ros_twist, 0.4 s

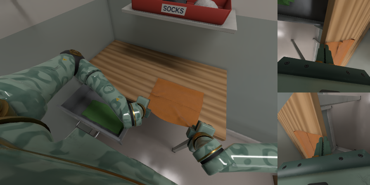R 400 -134 813, 65 0 -76, -76 2 -65, 2. L 406 115 812, 64 -2 -77, 77 -2 64, 2. Base. Head 26 54. Camera 157 32 1302, 52 25 -81, 44 -90 0

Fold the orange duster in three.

right_twist: {linear: {x: -0.001, y: 0.000, z: 0.000}, angular: {x: 0.00, y: 0.00, z: 0.00}}
right_gripper: {position: 0.001}
left_twist: {linear: {x: 0.000, y: 0.000, z: 0.000}, angular: {x: 0.00, y: 0.00, z: 0.00}}
left_gripper: {position: 0.001}
cmd_vel: {linear: {x: -0.006, y: 0.000}, angular: {z: -0.002}}
head: {pan: 0.00, tilt: 0.00}
